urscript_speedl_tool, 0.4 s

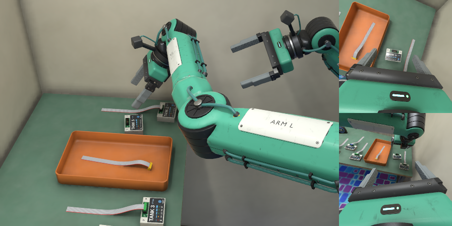R 189 540 861, -90 44 3, -12 -31 94, 110. L -90 655 899, -57 82 -6, -9 1 100, 105. Camera 788, 0 63 78, 100 -1 0

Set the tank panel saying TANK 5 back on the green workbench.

halt
